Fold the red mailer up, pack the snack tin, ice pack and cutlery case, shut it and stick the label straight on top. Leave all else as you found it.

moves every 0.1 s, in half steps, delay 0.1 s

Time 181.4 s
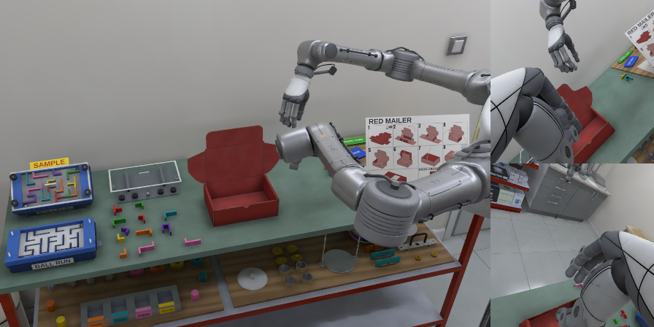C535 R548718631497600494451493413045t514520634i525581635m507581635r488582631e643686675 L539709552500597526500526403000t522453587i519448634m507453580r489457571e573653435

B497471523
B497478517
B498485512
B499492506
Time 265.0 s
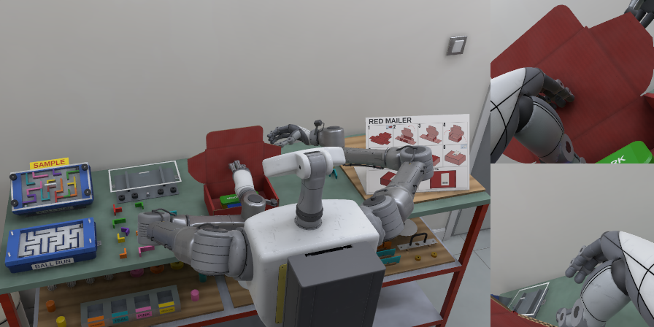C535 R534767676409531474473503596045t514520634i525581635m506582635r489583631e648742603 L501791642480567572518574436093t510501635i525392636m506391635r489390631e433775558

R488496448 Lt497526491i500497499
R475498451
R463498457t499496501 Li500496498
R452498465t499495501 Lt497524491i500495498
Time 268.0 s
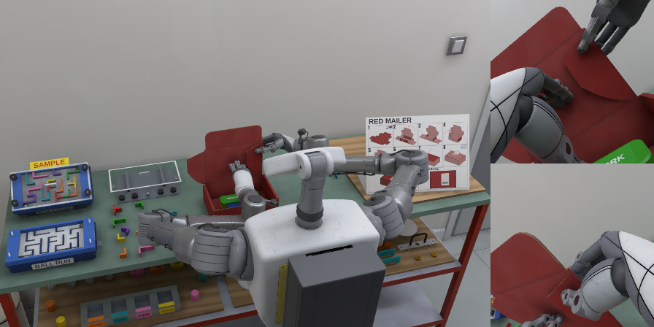C535 R517767661409531474473503596001t518544632i525562634m507562634r489563631e645746605 L501791642480567571518574435093t510500633i525391635m506391635r489390631e433775558

Rt497521491m499492497
R499498498t497521491
Rt497522491
Rt497522490i498487495
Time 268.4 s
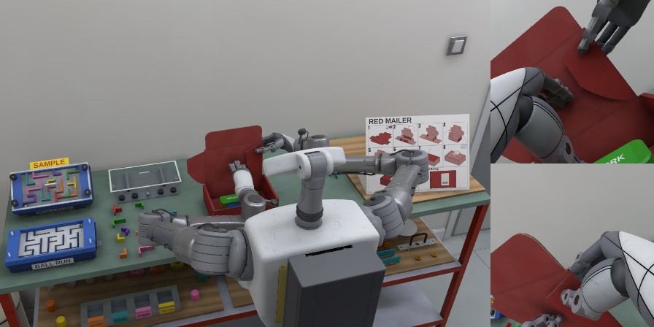C535 R517767661409531474473503596001t518544632i525561634m506562634r489563631e645746604 L501791642480567571518574435093t510500633i525391635m506391635r489390631e433775558

Rt496522490
Rt497521491i498488495
Rt498510496i499494498m500496498r500499500
Rt500501500i499500500m500499500r500501500
R497500497t500499500i500501500m500501500
R498500493t500501500i500499500m500499500r500499500
R498500491t500501500i500499500m500500499r500499500
R500498492i500499500r500500499 Lt498514496i500501500m500501500r500502501
R504498495t500498499i500504499m500504499r500504499 L494494479498502491500t500501499i500505500m500504500r500505501
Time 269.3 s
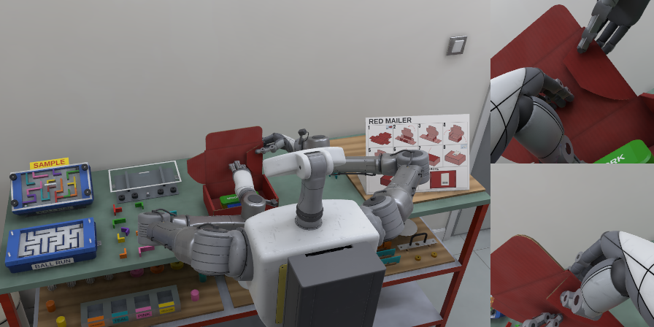C535 R517767660409531474473503596005t517542633i525562635m507563635r489564632e645746604 L501791642480567571518574435093t510500633i525391635m506391635r489390631e433775558

R506498495t499494499i500506499m500505500r500503499 L490466449494508479500t501496500i500508500m500508500r500508500
R508498494i500504499r500504500 L475450438492512470500t502490501i500510500m500510500r500510500e440486457
R511496493t499495500i500503500r500503500 L456456445491512468500t502487501i500510500m500511500r500511500e426480442
R511496497t499492501i500504501m500504501r500505500 L439470459491512468500t502489501i500510500m500511500r500511500e418476427
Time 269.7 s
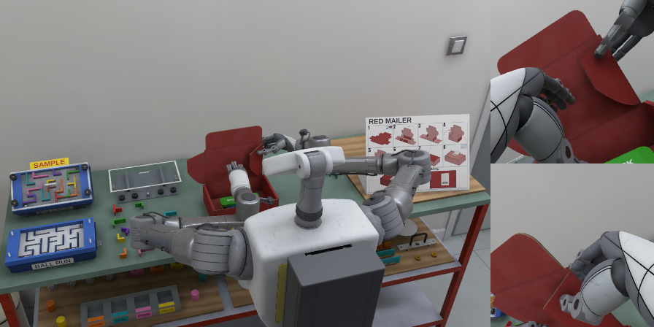C535 R519767659409531473473503596016t516536632i525568634m507569634r489568631e647746603 L499786634493572569524568431082t511497633i525400635m506399635r489399631e426775552

R515498500t498492501i500505501m500504501r500505500 L430480468491512466500t502490500i500511500m500511500r500511500e413470413
R516498501t498489501i500506501m500507501r500506500 L427484474491512466500t502490500i500511500m500511500r500511500e418466406
R516498501i500504500m500504500r500503500 L424486475491512466500t499500500i500501500m501500500r500505500e424462400
R529498515501500498500t499493501i500504500m500504500r500503500 L425488477491512468500t500492500i500505500m500502500r500505500e434456401
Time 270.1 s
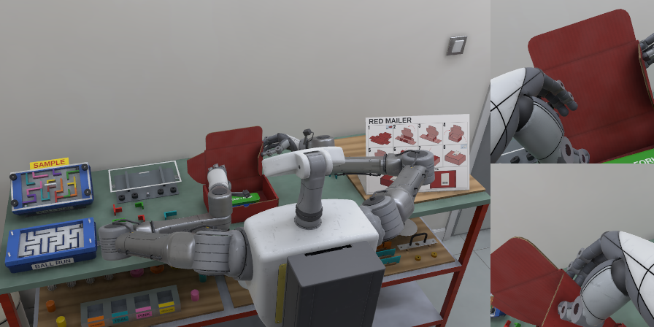C535 R522767660409531473473503596030t515527634i525573635m507574635r489574631e649745602 L486781626518575563533556424055t513484634i525413635m506413635r489413631e408768534

R549498540503502497500i500505500m500505500r500505500 L427488480491512468500t500501500i500502500m500502500r500502500e445452404
R556502515511506491500t499496500i500508500m500508500r500508500 L428486489491512466500t500497500i500505500m500505500r500502500
R549508456520510483500t499494500i500510500m500510500r500510500 L430486496491512466500t500499500i500501500m500501500
R541510412525512478500t499492500i500511500m500511500r500511500 L431486500491512468500t501487498i500507499m500502499
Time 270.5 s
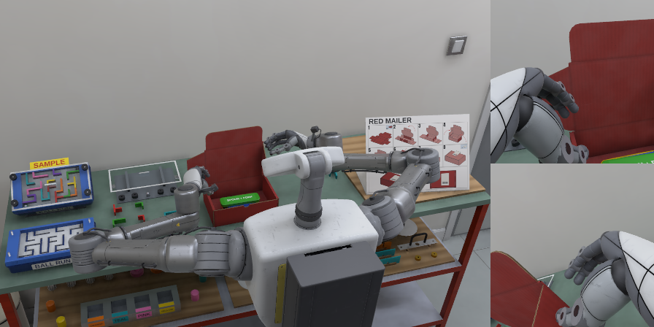C535 R531767664409535477475500597044t513520634i525580635m507580636r489581631e654742599 L471779623542572555538541417049t513481634i525417635m506416635r489417631e395758513

R538512401526512476500t498490500i500511500m500511500r500511500 L430484502491512468500t500499500i500501500m500501500
R530514409526512476500t498489500i500511500m500511500r500511500 L431484506491512466500t500495500i500504500m500503500
R516512419526512476500t498489499i500511500m500511500r500511500 L434486511491512466500t499506501i500497501m500501501
R497510434526510477500t498489499i500511500m500511500r500511500 L436488525491512468500
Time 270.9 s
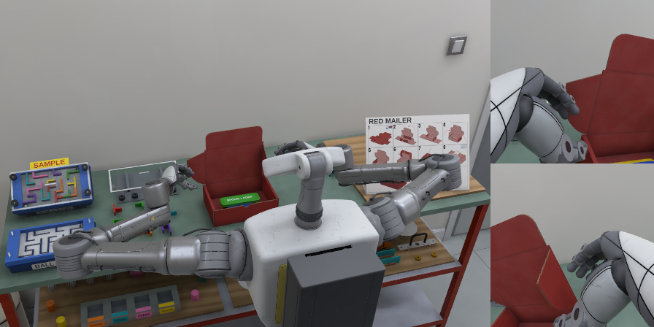C535 R540771646416553494484485597069t512509634i525594636m507594636r489594631e666740589 L456775623564562545538524411041t514476634i525420635m506418635r489417631e390749501

R478504449527510475500t498489500i500510500m500511500r500510500 L442488541491512468500
R462502461525512474500t499492500i500508500r500508500 L451488565491512468500
R450500470524512476500 L459488586492510470500e518440599
R447500476526512476500 L474486599491508474500e530460614
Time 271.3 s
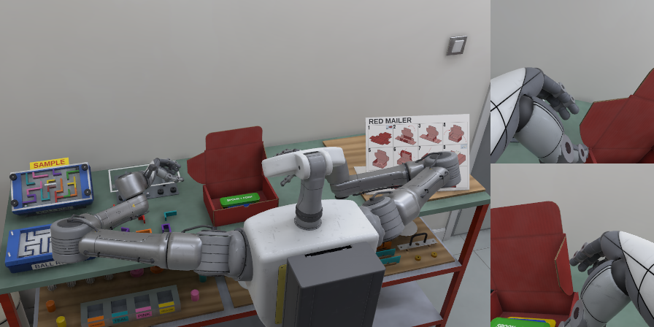C535 R536772635427567514489468594097t509495634i525608636m507608636r489607631e663739592 L444772632582546533533508406045t514480634i525418636m506418636r489417631e390736508

R445498475526512476500 L491488600490508476500e541476619
R445498473526512475500i500499500 L523484582494506484500
R445498473526512475500i500499500 L565480555498502491500
R445500475526512477500 L567486529499500498500
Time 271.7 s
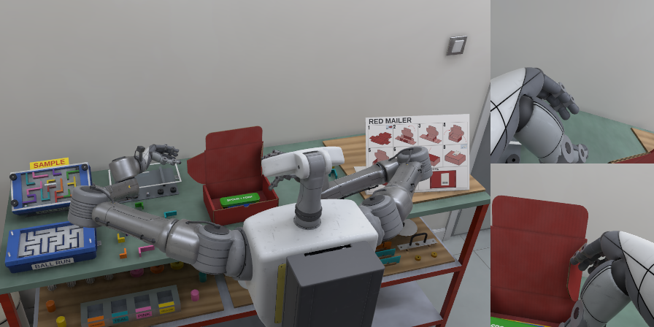C535 R525773631443574534490452587099t509494634i525609636m507609636r489609631e643744606 L442769653591532525527497404046t514480634i525418636m506418636r489417631e398729531

R444500479526512477500e379514541 L535492509
R441506486527512475500e375506533
R439512496527512475500e380512522
R436524512526512477500e388516512
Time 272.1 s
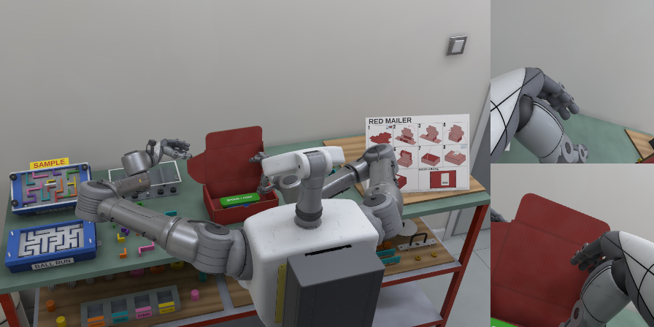C535 R513774628461574554488437577098t509494634i525608636m507609636r489609631e617748615 L451767657592531524527496404046t514480634i525418636m506418636r489417631e400730535

R436536531525512478500e396514504
R447552543520510483500e423514500
R465568546512506489500e456524495
R482564540e481530492
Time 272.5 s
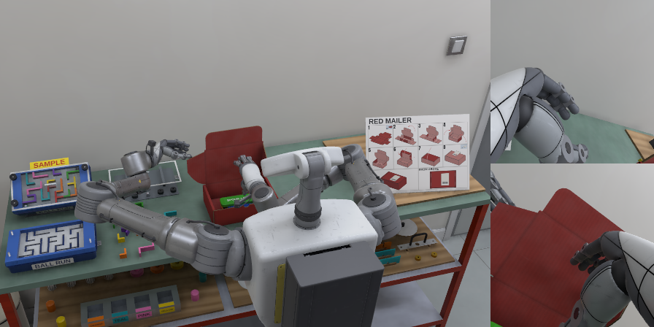C535 R500782635478568570483427566098t509494634i525608636m507609636r489609631e596751616 L451767657592531525527496404046t514480634i525418636m506418636r489417631e400730535

R494548527e493522494
R500528513
Rt499494499
R503514505t498489498
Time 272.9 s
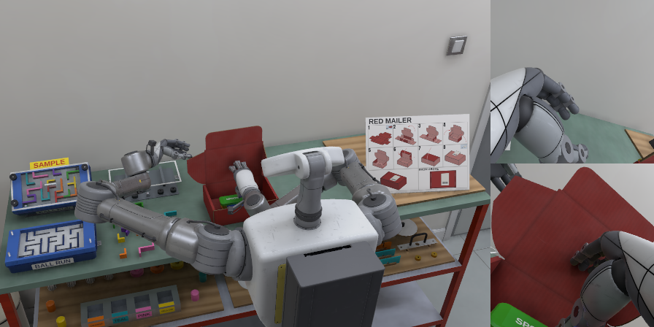C535 R497791641480567572482426565090t511502635i525608636m507609636r489609631e592755615 L451767656592531525527497404046t514480634i525418636m506418636r489417631e400730535

Rt498486497
Rt498483496
Rt497481495
Rt497479494 L504498501
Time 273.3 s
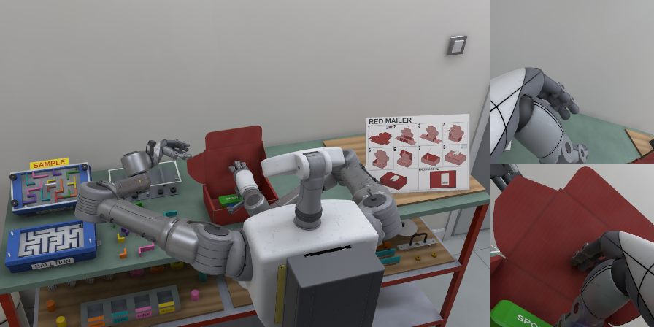C535 R497791641480567571482426565088t511504636i525608636m507609636r489609631e593755615 L451767656592531525527497404046t514480634i525418636m506418636r489417631e400730535

R505512504502500501500t497477494 L506498502
Rt497476493 L506498502
Rt497475492
Rt496473491i500502499
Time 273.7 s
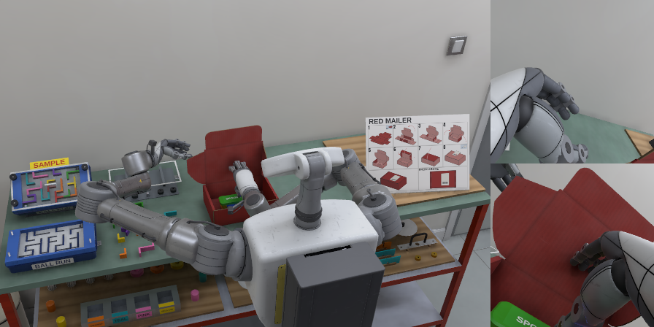C535 R497791641480567572482426564089t511503636i525607636m507609636r489609631e593755615 L451767657592531525527497404046t514480634i525418636m506418636r489417631e400730536

Rt496472490
Rt497474491 L502500499
Rt497476492 L502498480500498500500
Rt497478492 L502498459502496501500
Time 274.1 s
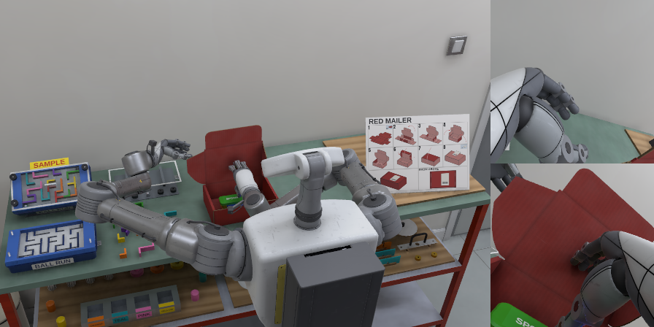C535 R497791641480567572482426564091t510501636i525608635m507609636r489609631e593755615 L451767656592531525527497404046t514480634i525418636m506418636r489417631e400731536

Rt497479493 L511496451502496501500
Rt497480494 L524496455
Rt497482495 L534496462t500502500
L543498469
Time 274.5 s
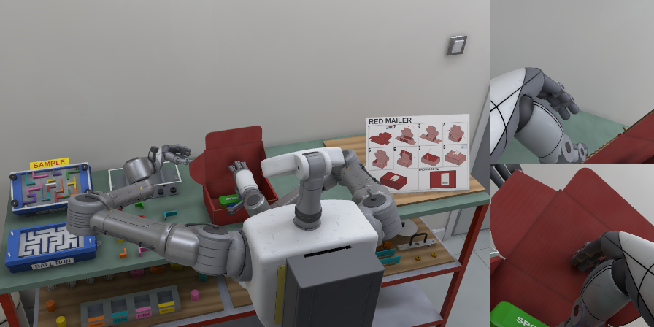C535 R497791641480567572482425564092t510501634i525609635m507609636r489609631e593755615 L454767647591531527530497405043t514477634i525418636m506418636r489417631e396734526

L548498479
L554498487i500501500m500501500r500501500
Ri500501501 L553500497t499504501
L548500506t500502501i500503500m500502500r500502500
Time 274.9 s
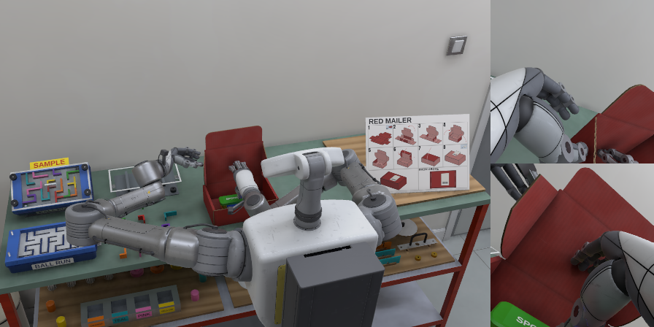C535 R497791641480567572482425564092t510501634i525609635m507609636r489609631e593755615 L464766642591531527529497404043t514477634i525419636m506418636r489418631e395739522

Rt498483495 L538500512t499500500r500503500
L530500511t501491499i500505499m500503499r500506500
Ri500504499 L522500511t501482497i500510498m500505499
Ri500501499 L520500508t502478495i499512497m500507498r500505500
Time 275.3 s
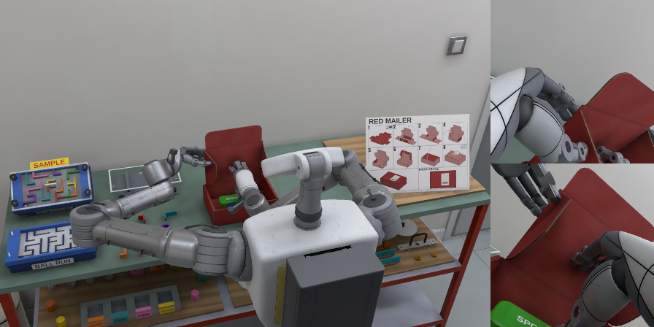C535 R497791641480567572482426564092t510501633i525609636m507609636r489609631e593755615 L470767644591531527529497404037t514475634i525423635m506421635r489422631e396744526

Ri500499500 L516500509t502477493i499513497m500507498r500504500
Ri500498500 L514498508t500486496i499510498
L512498508t499488496i499511497m500505499r500503500
L513498506t499490497i499511497m500505500r500505500
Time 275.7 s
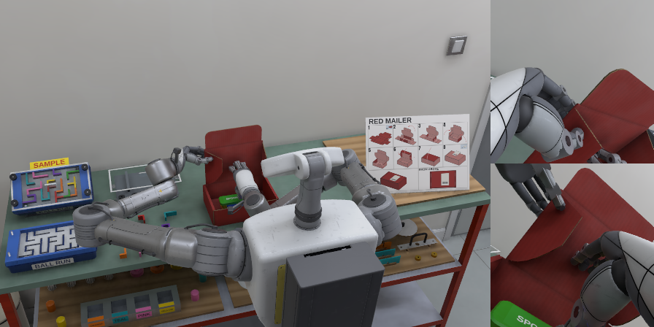C535 R497791641481567571482426565092t511501633i525609636m507609636r489609631e593755615 L473767646591531527529497404013t517459631i524432633m506429633r489427631e398745528

L510498507t499488496i499511497m500505500r500505500
L510500507t498488496i500510498m500504500r500505500
L510500507t498487495i500509498m500504499r500504500
L508498507t498486494i499510497m500505499r500503500
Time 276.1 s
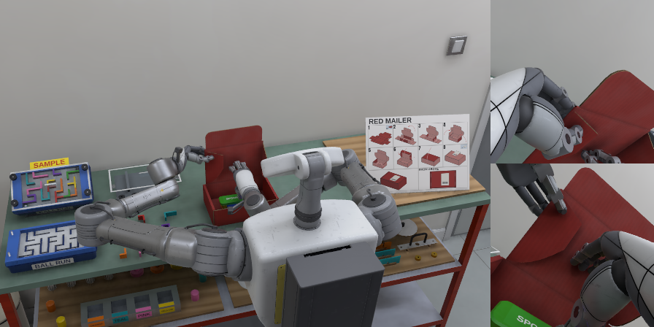C535 R497791641480567572482426564091t511501633i525608635m507609636r489609631e593755615 L474767647591531527529497404003t518455630i524438633m506435633r489433632e398746529

L509498505t498485494i499511496r500503500
Lt498484493i499512496m500504499
Lt498484494r500502500
Lt498483493i498512496m500504499r500502500
Lt498483493i498512496m500505499
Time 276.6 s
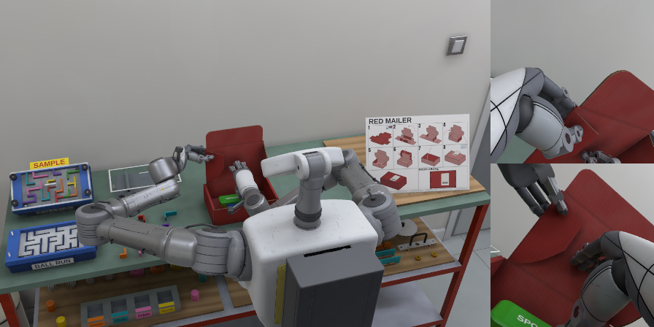C535 R497791641481567572481426564091t511501633i525608635m507609636r489609631e593755615 L474767648591531527530497405002t518455631i525439633m507437633r489436632e399746530

Lt498482493i498513496r500505498
Lt497482493m499506498r500506498
Lt497481492i498514495
Lt497480491m499507497r500504498
Lt497479491r500504498
Lt497479491
L510500503498502499500t496479491
L509504517487502496500t496479491
